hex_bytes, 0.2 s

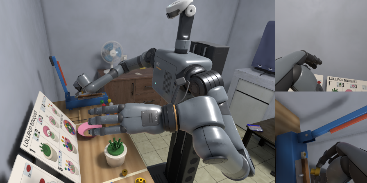R -377 504 1051, 14 80 58, -86 -19 48, 8, tips 16 30 123, 25 63 125, 6 45 64, -13 42 57. L -52 241 351, -65 52 55, 75 33 57, 96, tips 17 13 122, 29 -106 123, 6 -107 125, -18 -107 121. Base. Camera 1415, 2 42 91, 100 -5 0

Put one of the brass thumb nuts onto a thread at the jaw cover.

80C80683574262B6C4FFF800800800800800800800800800800800800800800800800800800000800800800800800800800800800800800800800800800
